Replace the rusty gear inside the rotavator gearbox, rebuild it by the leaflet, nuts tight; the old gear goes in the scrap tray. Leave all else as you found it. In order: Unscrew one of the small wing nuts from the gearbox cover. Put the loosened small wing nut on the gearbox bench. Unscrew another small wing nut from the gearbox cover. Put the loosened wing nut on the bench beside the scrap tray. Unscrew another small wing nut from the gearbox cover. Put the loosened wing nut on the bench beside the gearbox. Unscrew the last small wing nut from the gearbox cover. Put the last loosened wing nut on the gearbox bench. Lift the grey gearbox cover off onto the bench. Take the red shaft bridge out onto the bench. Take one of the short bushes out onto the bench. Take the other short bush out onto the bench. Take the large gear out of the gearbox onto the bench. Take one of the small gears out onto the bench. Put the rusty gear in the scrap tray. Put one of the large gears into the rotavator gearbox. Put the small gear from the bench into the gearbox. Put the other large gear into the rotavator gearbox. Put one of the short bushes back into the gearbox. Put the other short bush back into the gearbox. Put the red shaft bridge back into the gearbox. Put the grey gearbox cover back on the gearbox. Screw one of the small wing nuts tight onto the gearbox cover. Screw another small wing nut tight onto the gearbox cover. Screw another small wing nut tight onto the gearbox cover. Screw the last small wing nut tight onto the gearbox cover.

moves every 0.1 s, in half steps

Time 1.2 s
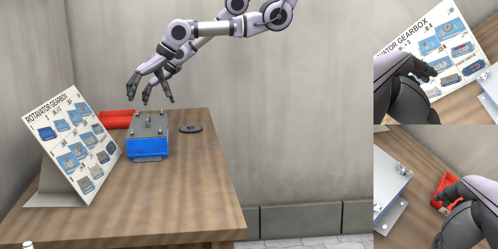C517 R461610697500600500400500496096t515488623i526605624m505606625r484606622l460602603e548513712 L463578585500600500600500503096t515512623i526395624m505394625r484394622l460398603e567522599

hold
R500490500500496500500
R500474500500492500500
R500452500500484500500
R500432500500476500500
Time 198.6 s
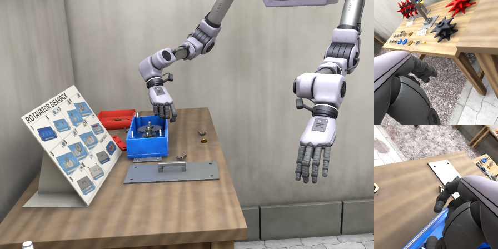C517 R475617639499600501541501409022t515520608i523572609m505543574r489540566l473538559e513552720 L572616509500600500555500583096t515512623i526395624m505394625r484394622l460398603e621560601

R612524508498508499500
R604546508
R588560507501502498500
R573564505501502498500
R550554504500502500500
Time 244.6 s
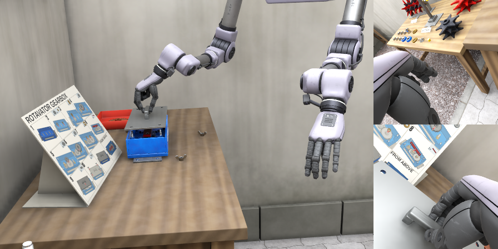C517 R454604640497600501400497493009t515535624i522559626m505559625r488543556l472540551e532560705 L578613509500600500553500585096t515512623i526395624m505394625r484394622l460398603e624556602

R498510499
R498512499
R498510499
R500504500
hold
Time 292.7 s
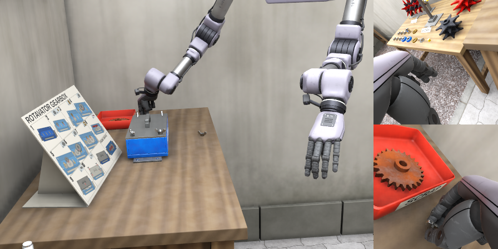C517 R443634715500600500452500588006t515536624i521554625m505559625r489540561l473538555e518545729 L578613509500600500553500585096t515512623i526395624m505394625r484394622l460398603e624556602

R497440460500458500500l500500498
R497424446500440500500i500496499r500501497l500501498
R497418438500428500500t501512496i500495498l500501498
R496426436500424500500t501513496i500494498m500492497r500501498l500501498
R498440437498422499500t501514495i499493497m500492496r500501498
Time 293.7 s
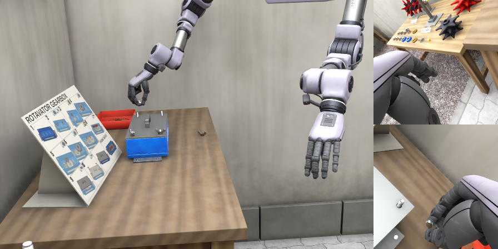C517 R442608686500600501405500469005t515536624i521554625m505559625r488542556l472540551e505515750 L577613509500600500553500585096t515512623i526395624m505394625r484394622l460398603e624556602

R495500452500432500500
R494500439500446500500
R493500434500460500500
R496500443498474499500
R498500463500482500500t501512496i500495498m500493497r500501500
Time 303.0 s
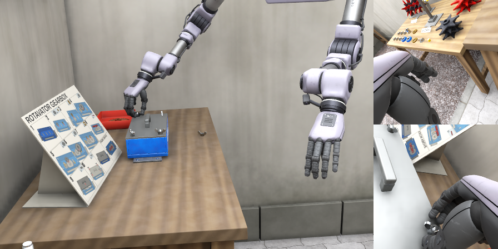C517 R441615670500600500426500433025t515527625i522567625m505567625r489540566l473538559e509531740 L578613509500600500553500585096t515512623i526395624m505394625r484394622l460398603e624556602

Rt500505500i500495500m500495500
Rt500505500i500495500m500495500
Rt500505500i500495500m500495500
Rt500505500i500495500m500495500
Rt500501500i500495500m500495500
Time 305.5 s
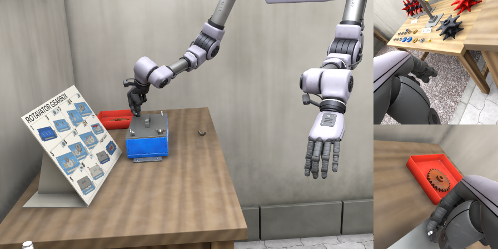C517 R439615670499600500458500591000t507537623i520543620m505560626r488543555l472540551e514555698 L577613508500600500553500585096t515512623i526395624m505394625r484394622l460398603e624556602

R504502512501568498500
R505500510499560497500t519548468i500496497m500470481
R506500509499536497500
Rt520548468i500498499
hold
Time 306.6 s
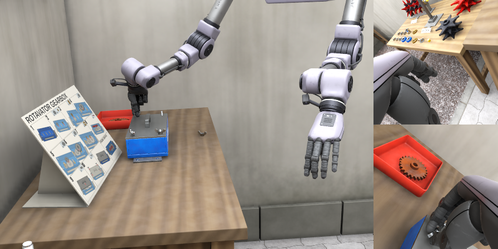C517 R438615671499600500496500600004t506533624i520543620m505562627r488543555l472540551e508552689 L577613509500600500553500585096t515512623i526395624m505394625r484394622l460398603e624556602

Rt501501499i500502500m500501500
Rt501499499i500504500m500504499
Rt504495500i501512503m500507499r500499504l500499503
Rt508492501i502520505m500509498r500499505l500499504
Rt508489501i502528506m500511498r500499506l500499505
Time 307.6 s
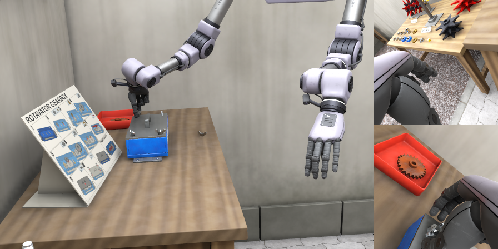C517 R439615672500600500496500600035t515522624i523572625m505573625r489540565l473538559e508552690 L578613509500600500553500585096t515512623i526395624m505394625r484394622l460398603e624556602

Rl500500501
hold
R503494499500498500500i500501500m500501500
R510478499500494500500t501500500
R525468497500484500500
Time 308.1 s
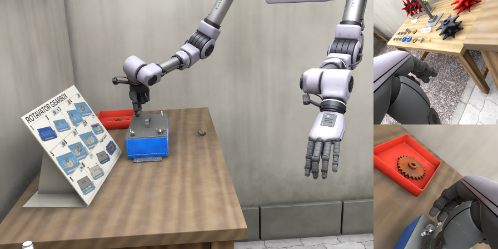C517 R441612671499600500493500600035t515522625i523572625m505572626r489540566l473538560e509552691 L577613509500600500553500585096t515512623i526395624m505394625r484394622l460398603e624556602

R556470491500464500500
R581478486501446498500
R580488487501440498500
R564494489500436500500
R554498490498424499500
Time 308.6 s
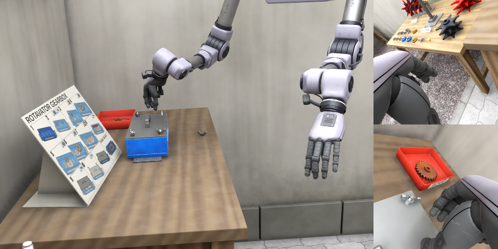C517 R458608668499600500444500583035t515522625i523572625m505572626r489540566l473538560e526558706 L577613508500600500553500585096t515512623i526395624m505394625r484394622l460398603e624556602

R553500492498412499500
R553500492500406500500
R557500489500404500500
R561502490500404500500
R560504489498406499500
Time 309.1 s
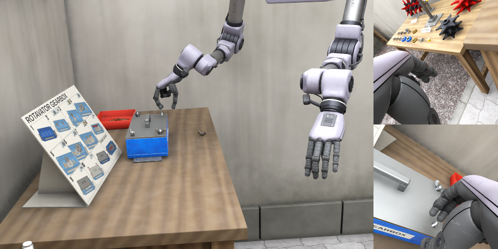C517 R473608666500600501401500512035t516522625i523572625m505572626r489540566l473538560e544554728 L578613509500600500553500585096t515512623i526395624m505394625r484394622l460398603e624556602

R559508490498406499500
R556512491498408499500
R556518491498418499500
R560528489498426499500
R573548487497438498500
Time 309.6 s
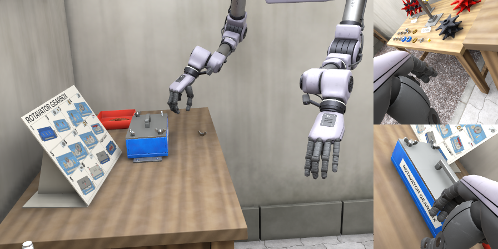C517 R489613663499600501420500440035t516522625i523572625m505572626r489540566l473538560e550544744 L577613509500600500553500585096t515512623i526395624m505394625r484394622l460398603e624556602

R582566487497442498500
R578572486498450499500
R563568488498456499500
R544552491499468497500
R527532496499480497500
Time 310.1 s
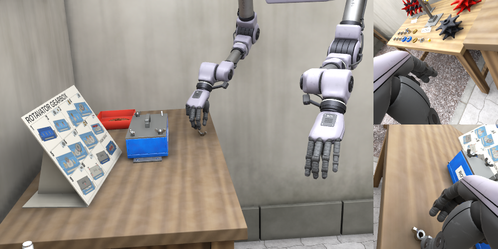C517 R506629660499600500448500414035t516522625i523572625m505572626r489540566l473538560e563547739 L578613509500600500553500585096t515512623i526395624m505394625r484394622l460398603e624556602

R513516499
R503504499
hold
hold
R499516502500498500500t499503500i500498500m500497500
R499530502t500504499m500498499
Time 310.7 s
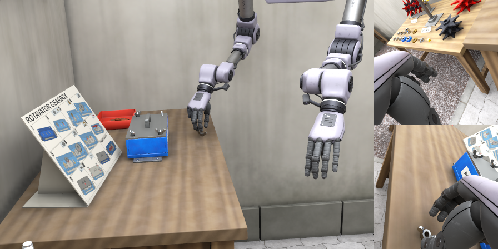C517 R507630660500600500450500413035t516522625i523572625m505572626r489540566l473538560e564547738 L578613509500600500553500585096t515512623i526395624m505394625r484394622l460398603e624556602

R499534502t500508498i500496499m500496498r500501498l500500498
R500526500t500502500i500498500m500497500r500501500l500499500
R500514500t500502501i500496501m500496501r500500501
Ri500497501m500497501l500500501
Rt500503500i500495500m500495500
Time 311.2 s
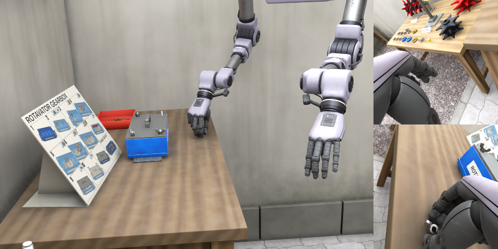C517 R506636660500600500451500413025t515527624i522568626m505567625r489540566l473537560e563549736 L578613509500600500553500585096t515512623i526395624m505394625r484394622l460398603e624556602

Rt500505500i499493500m500494500
Rt500505500i499493500
Rt500504500i499494500m500495500
Rt500504500i499493499m500494500
Rt500505500i499493500m500494500
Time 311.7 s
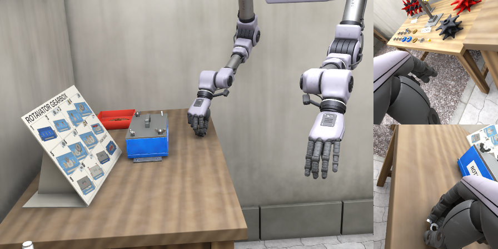C517 R506636660500600500451500413010t515533625i521557626m505559626r489540566l473538560e563549736 L578613509500600500553500585096t515512623i526395624m505394625r484394622l460398603e624556602

Rt499500500i499494500m500500499
R500502500t500505498i500498499m500498498r500500499
Rt501511496i500497497m500495497r500500497l500500498
R500500500t502513496m500494498
R500488500i500496498r500500497l500500497
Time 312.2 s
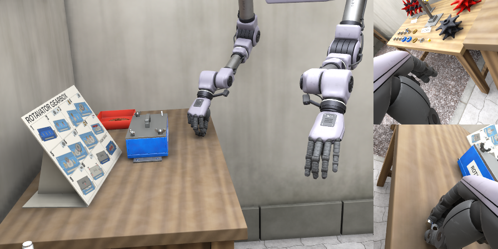C517 R506636660500600500451500413007t515534624i521555625m505558625r489540564l473538558e563549736 L578613509500600500553500585096t515512623i526395624m505394625r484394622l460398603e624556602

R496474502500498500500r500500497
R482458505500486500500t501510497m500493497r500500497l500500498
R467442510500472500500r500500497l500500498
R450424515500460500500t501511497r500500497l500500498
R442416520500452500500t501512496i500495498m500492496l500500498
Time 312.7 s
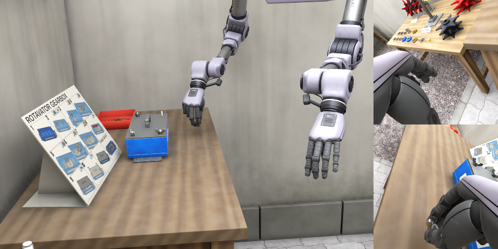C517 R500624662500600500467500405006t515535624i521555625m505558626r489540560l473538555e548541746 L578613509500600500553500585096t515512623i526395624m505394625r484394622l460398603e624556602

R442426520500446500500t501513496i500494498r500501497l500501498
R444438516500442500500l500501498
R452458512501448498500l500501498
R462476511501452498500r500501499
R470490509501458498500
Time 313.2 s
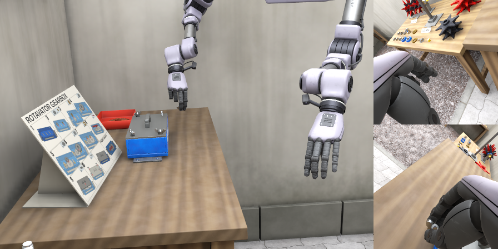C517 R487610667499600500515500401006t515535624i521554625m505558625r488541557l473539552e504513751 L577613509500600500553500585096t515512623i526395624m505394625r484394622l460398603e624556602

R473494509501458498500t501514496r500502499l500501499
R464496512501454498500
R452498515500444500500
R443498515498446499500
R436498518499460497500
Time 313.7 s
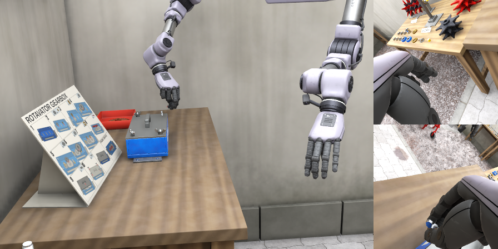C517 R477609670499600500553501415006t515535624i521555625m505558625r488543556l472540551e492509742 L577613509500600500553500585096t515512623i526395624m505394625r484394622l460398603e624556602

R446498517501476498500
R462500514500486500500
R478502508
R492502502500498500500
hold
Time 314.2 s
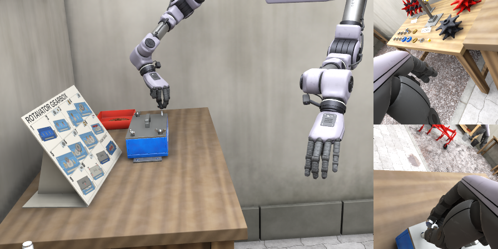C517 R466609673500600499567500426006t515535624i521555625m505558625r488543555l472540551e492514738 L578613509500600500553500585096t515512623i526395624m505394625r484394622l460398603e624556602

hold
hold
R502506501
R501512503
R499512502
R500512500
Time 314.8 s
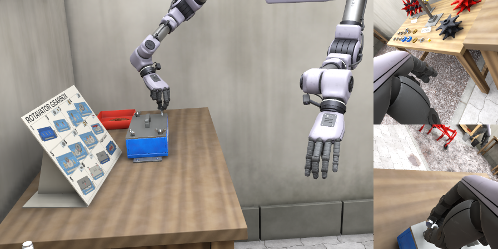C517 R466611673500600500567500426006t515535624i521555625m505558625r488543555l472540551e493517738 L578613509500600500553500585096t515512623i526395624m505394625r484394622l460398603e624556602

R500512500
R500514500
R500516500
R500516500
R500510500
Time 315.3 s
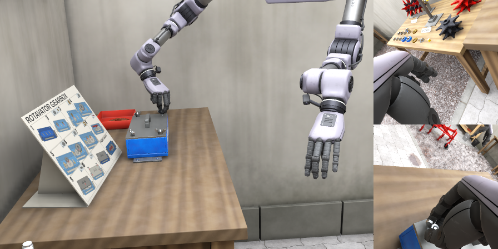C517 R466614673500600500567500426006t515535624i521554625m505558625r488543555l472540551e496522736 L578613509500600500553500585096t515512623i526395624m505394625r484394622l460398603e624556602

hold
hold
R501502498502546501500t501522491i499490496m500488494r500500501
R500502496502590501500t503532484i499485493m500483491
R500502496500588500500t503533483
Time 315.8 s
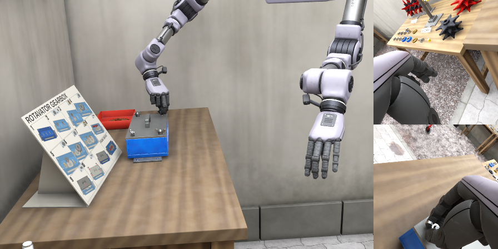C517 R467615673499600501540501408004t515536624i521553625m505558625r488543556l472540551e496516741 L578613509500600500553500585096t515512623i526395624m505394625r484394622l460398603e624556602

R499502497498570499500m500481491
R499502497499560502500r500500499l500501500
R499500497499554502500t503525489i499490495m500485493
R499500497497534501500t501509498i500496499m500495498r500499500l500499500
Rt501500500i500501500m500500499r500500501l500499500
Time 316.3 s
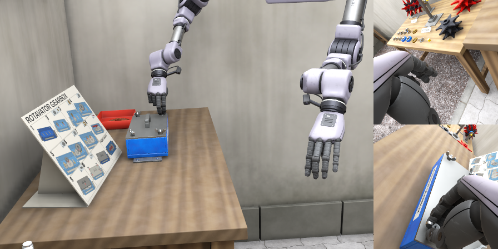C517 R467615672500600500491500400005t514535624i521553624m505558625r488543556l472540551e501513748 L578613509500600500553500585096t515512623i526395624m505394625r484394622l460398603e624556602

Rt501500500m500501500
Rt500500499i500501500
R498500499i500502500m500501500
Rt500498499i500504500m500503499
Rt500494500i501511500m500507499r500499502l500499502
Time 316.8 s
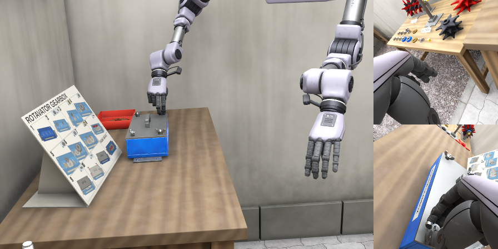C517 R467615672500600500490500400012t514532624i521556624m505561625r488543557l472539551e501514748 L578613509500600500553500585096t515512623i526395624m505394625r484394622l460398603e624556602

Rt501490500i501515500m500509500r500498505l500499504
Rt501488501i501514501m500510501r500497507l500499506
Ri501510501m500508501r500498506l500499505
Rt500496500m500505500r500499504l500499504
Rt500499500
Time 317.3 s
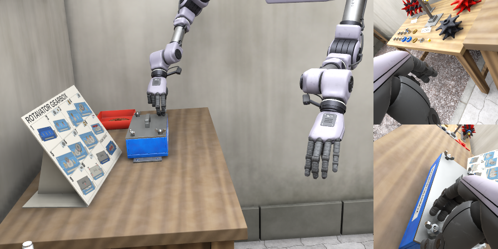C517 R466615672500600500490500400039t515520624i523574625m505574625r489540565l473537559e501514748 L578613509500600500553500585096t515512623i526395624m505394625r484394622l460398603e624556602

Rr500500501
Rr500500501l500500501
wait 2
R517498485500496500500
R530498469500492500500
R522498455500488500500
R504500450500488500500
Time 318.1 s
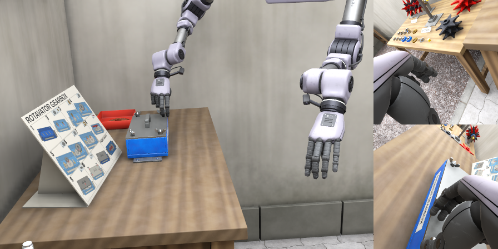C517 R471615667500600500495500400041t515518624i523574625m505574625r489540566l473537559e505519747 L578613509500600500553500585096t515512623i526395624m505394625r484394622l460398603e624556602

R479498455500488500500
R461500468500488500500
R449498493500488500500t499504500
R452498519500488500500
R467498543500488500500t497502500
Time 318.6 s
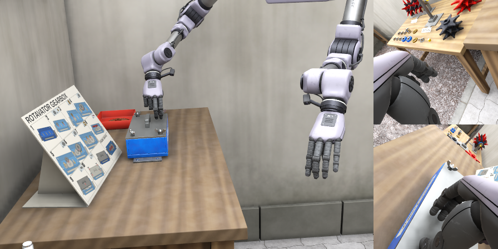C517 R462614661500600500506500400037t517522624i523574625m505574625r489540566l473537559e501524740 L578613508500600500553500585096t515512623i526395624m505394625r484394622l460398603e624556602

R493500555500488500500t497499500
R521502552500488500500t497497500
R544502535500488500500t499496500
R554502509500488500500t500496500
R553502484500488500500t502496500
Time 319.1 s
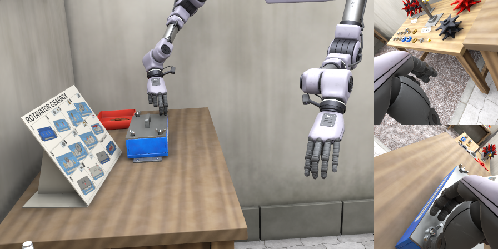C517 R468614671499600500518500402038t512520624i523574625m505574625r489540566l473537559e497513744 L577613509500600500553500585096t515512623i526395624m505394625r484394622l460398603e624556602

R537502462501488498500t503498500
R514500449501488498500t504501500
R484500451500490500500
R462500463500490500500t502505500
R452500490500488500500t500506500
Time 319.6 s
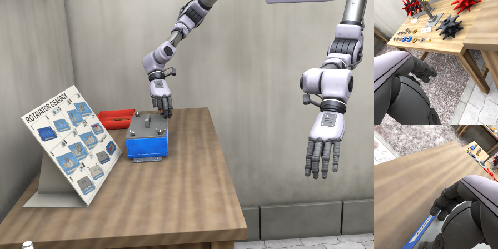C517 R469615661500600500528500404042t517517624i523574625m505574625r489540566l473537559e502526739 L578613509500600500553500585096t515512623i526395624m505394625r484394622l460398603e624556602

R450498515499486502500
R462498540499488502500t497502500
R484500554500488500500t496499500
R514502552500488500500t497496500
R538502541500488500500t498495500
